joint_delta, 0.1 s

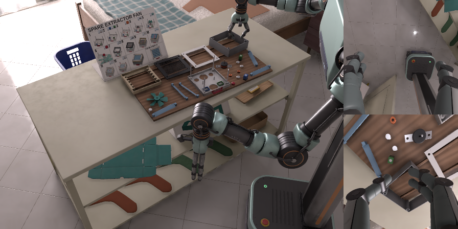R joints 7 55 77 55 -89 -18, 430 -586 169, 0 0 -100, 99 13 0, 31, tips 0 -26 146, 12 22 147, -12 22 147. L joints 21 14 94 15 -115 91, 511 317 193, 0 0 -100, 0 -100 0, 126, tips 0 75 145, 12 -74 147, -12 -74 147. Torso joints 853. Base. Camera 443 1077 1214, 15 -68 -71, -98 -20 -2

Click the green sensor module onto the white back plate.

R433532529542544616498t500503500i500500500m500500500 B500500500
